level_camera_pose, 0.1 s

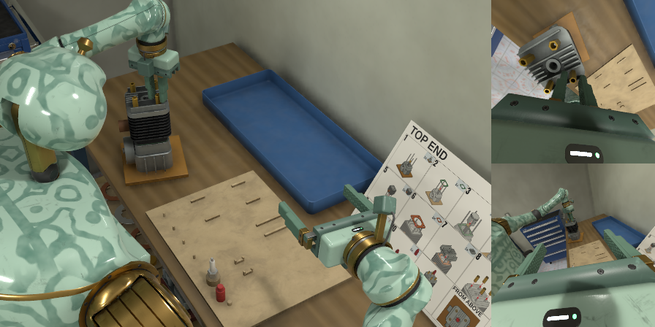R 111 720 770, -44 7 90, 90 9 43, 110. L -216 881 1318, 0 100 0, 90 0 -44, 22. Base. Camera 1109, 0 64 77, 100 1 0
R528680443456507590590509543110 L446720580500600500590500456022 B500500500

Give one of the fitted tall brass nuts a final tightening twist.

R528680442 L446720580500600500590500457022
